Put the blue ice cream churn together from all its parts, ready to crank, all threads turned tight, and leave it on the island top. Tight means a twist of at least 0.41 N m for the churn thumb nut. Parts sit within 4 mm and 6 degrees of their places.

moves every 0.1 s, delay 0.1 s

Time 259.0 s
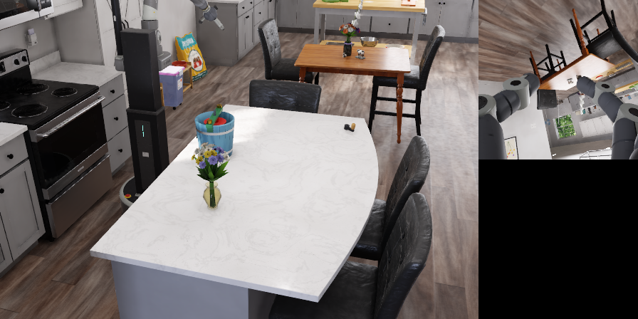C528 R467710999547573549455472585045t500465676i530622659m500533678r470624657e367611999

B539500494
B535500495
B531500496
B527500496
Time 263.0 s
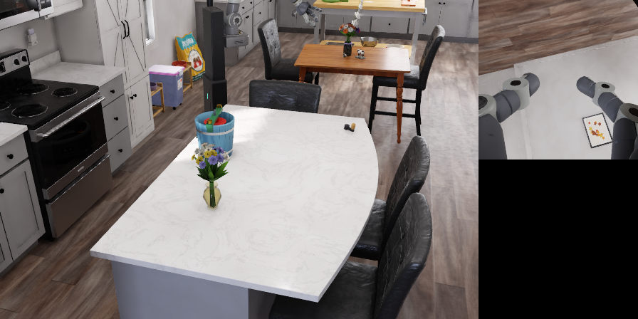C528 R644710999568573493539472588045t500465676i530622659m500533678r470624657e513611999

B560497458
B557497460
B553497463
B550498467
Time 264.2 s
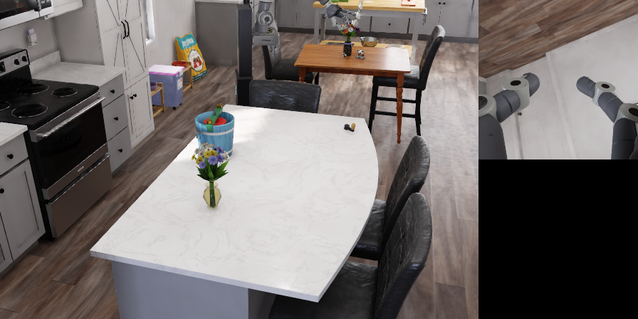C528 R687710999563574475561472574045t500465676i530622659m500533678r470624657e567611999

B507500496
B503500498
B503500496
B507499492
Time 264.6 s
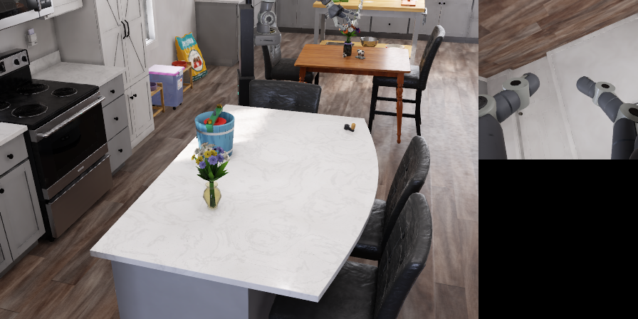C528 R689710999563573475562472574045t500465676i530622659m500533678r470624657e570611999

B513499489
B518499488
B523499488
R500500500 B528499485
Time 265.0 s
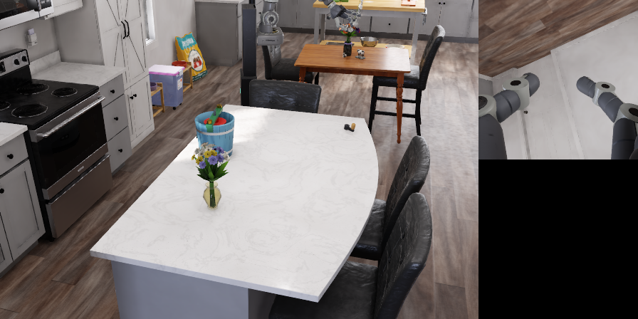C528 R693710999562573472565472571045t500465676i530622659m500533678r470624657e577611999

B533499483
B537499480
R501501499 B542499476
B546499473
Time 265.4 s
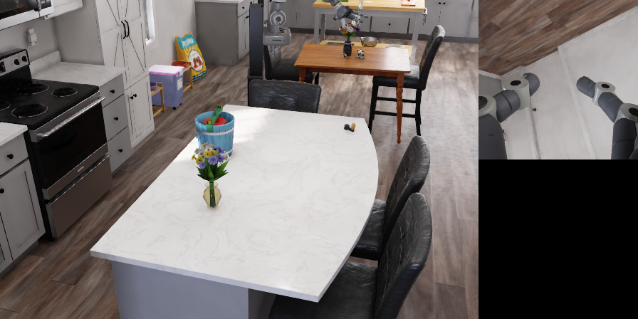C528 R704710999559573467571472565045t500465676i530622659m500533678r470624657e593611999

B549499470
B553499467
B557499463
R500500499 B560499460
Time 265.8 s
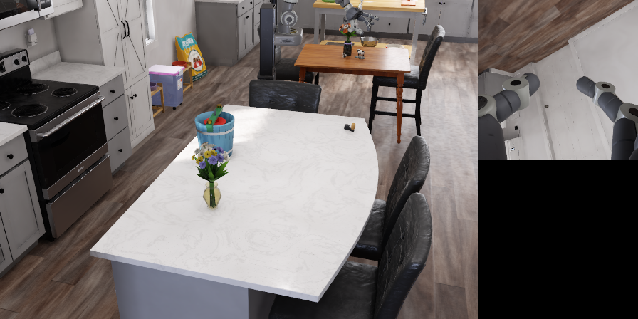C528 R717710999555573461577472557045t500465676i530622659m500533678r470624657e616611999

B562498457
B565498454
B567498453
B569498451
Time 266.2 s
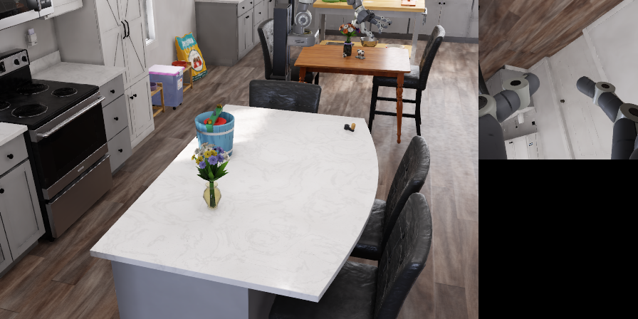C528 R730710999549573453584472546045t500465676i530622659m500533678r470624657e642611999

B571497449
B572497448
B573497448
B573497448
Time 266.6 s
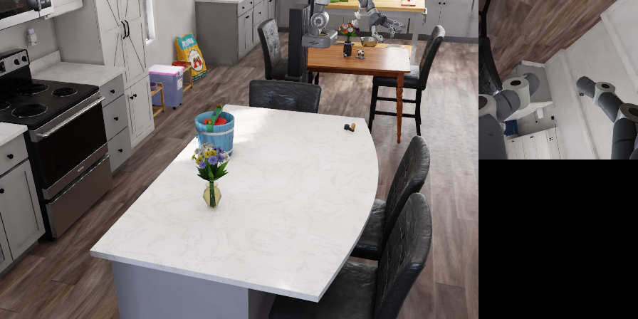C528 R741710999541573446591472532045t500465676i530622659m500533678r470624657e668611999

B573496447
B573496447
B573497449
B572497451
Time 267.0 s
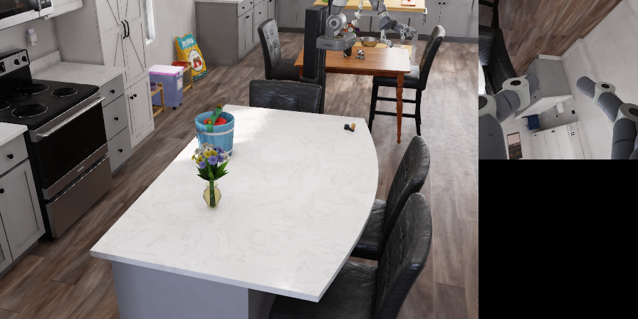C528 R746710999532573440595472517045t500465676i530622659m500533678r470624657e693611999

B570496450
B569496450
B567497454
B564497457
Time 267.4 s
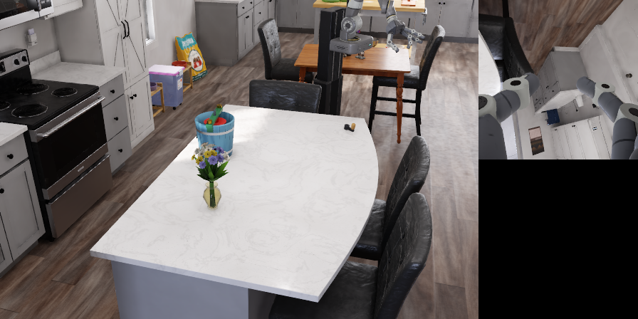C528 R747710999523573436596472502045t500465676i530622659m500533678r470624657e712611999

B561497457
B558497459
B555497462
B552498465
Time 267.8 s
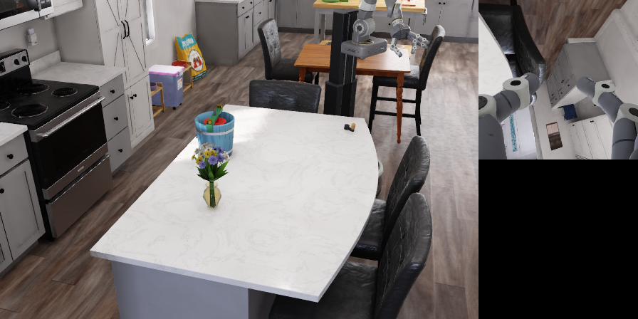C528 R743710979514573434596472489045t500465676i530622659m500533678r470624657e726611999

B548498469
B544498471
B539499474
B535499478
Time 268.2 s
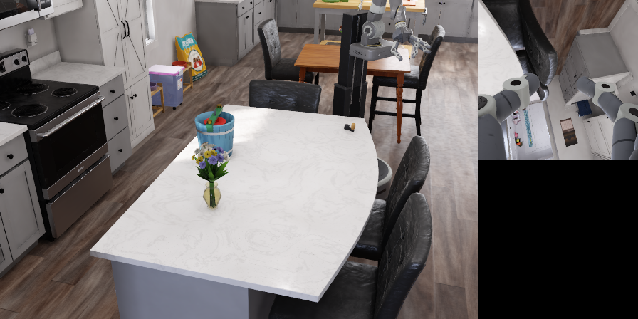C528 R738710960507574433594472480045t500465676i530622659m500533678r470624657e734611999

B530499481
R500499501 B526499484
R501500501 B521499489
Re504500500 B516500492
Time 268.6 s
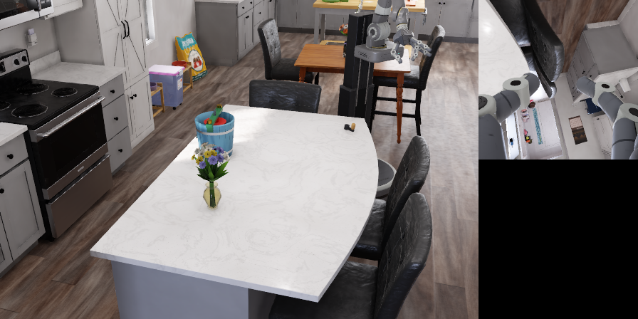C528 R735710949503574432593472475045t500465676i530622659m500533678r470624657e739611999

B510500495
B505500496
hold
hold
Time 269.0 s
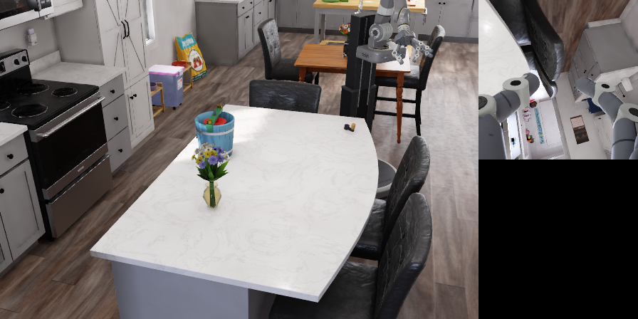C528 R735710946503573432593472474045t500465676i530622659m500533678r470624657e741611999

hold
hold
hold
hold
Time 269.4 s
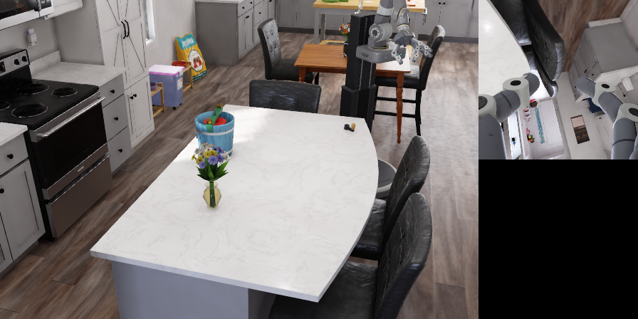C528 R735710947503573432592472474045t500465676i530622659m500533678r470624657e741611999

hold
hold
R490500499501500503500
R477500498502499505500
R465500496502498508500
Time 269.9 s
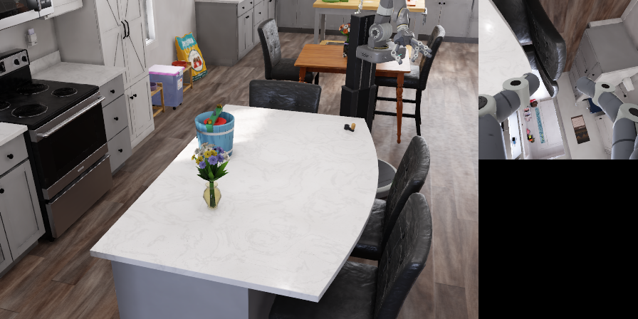C528 R732710946501574433593475474045t500465676i530622659m500533678r470624657e741611999

R456499495502498510500
R452500495503498510500
R450500494503498511500
R449500494503498511500
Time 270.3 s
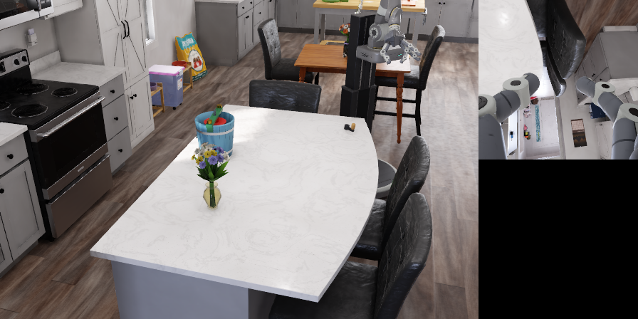C528 R712710944492576436597490476045t500465676i530622659m500533678r470624657e740612999

R450501495503498510500
R451507495505497509500
R454516495507496508500
R459527494510495507500e496515462
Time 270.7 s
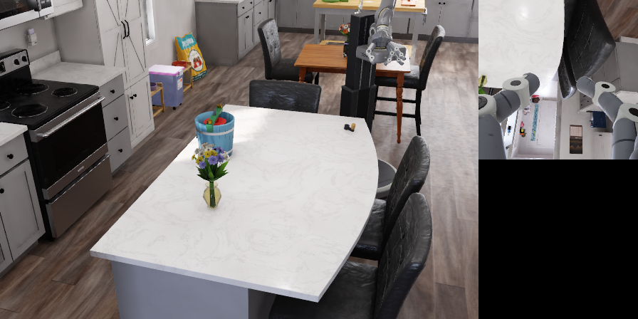C528 R690712941484578440598506481045t500465676i530622659m500533678r470624657e738616999

R466535495512495505500e496520457
R473541496514495503500
R477545497515495501500
R480547496515495500500
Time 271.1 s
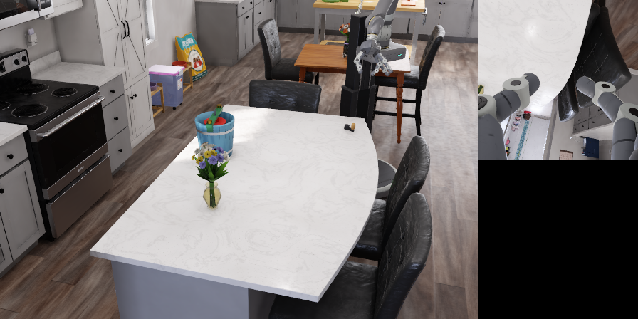C528 R676729939483588455599515491045t500465676i530622659m500533678r470624657e735626999

R482548496515495500500
R484548497514495499500
R485548497514495498500e485540462
R484548497515494498500e484545463
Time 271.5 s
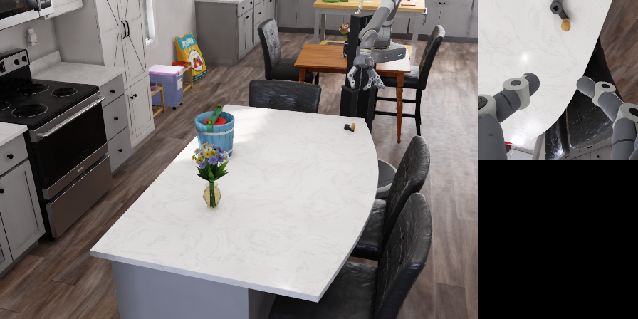C528 R668750938487596475599515503045t500465676i530622659m500533678r470624657e729642999

R485549497515494498500e481548466
R484549497514494498500e478552469
R485548497514494497500
R487546497512496497500
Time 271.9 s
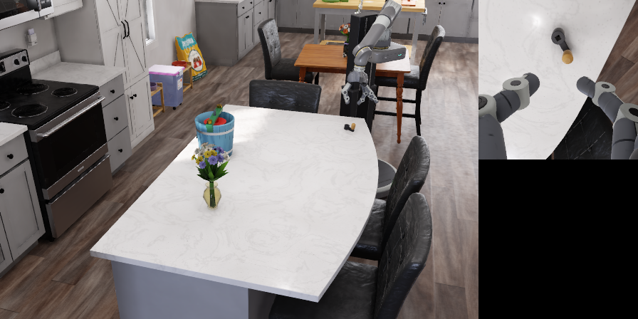C528 R661772937491600497598509515045t500465676i530622659m500533678r470624657e719665999

R490543498508497498500
R495533499504498499500
R499522500501499500500
R500511500
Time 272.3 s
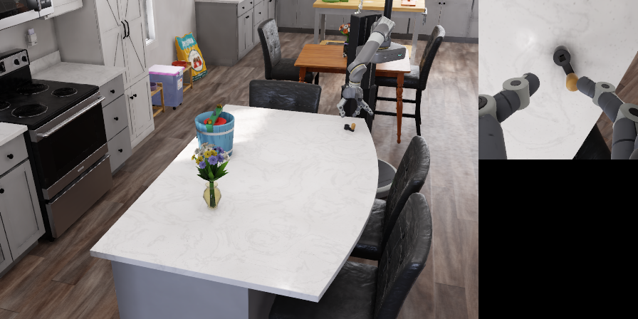C528 R658789937494599508598505520045t500465676i530622659m500533678r470624657e713681999

hold
hold
hold
R500502509500499500500
